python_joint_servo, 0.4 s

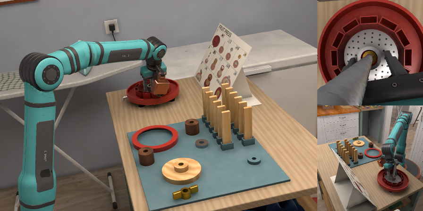R joints -40 11 93 22 68 107, 571 535 58, -11 36 -93, 96 29 0, 64. Base. Camera 486 -1265 820, 5 90 -43, 99 -11 -11
arm.servo_j([-0.707, 0.187, 1.625, 0.375, 1.189, 1.868])
arm.gripper.move(0.064)
base.move(0.000, 0.000, 0.000)

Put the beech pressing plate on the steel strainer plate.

arm.servo_j([-0.686, 0.166, 1.534, 0.365, 1.301, 1.891])
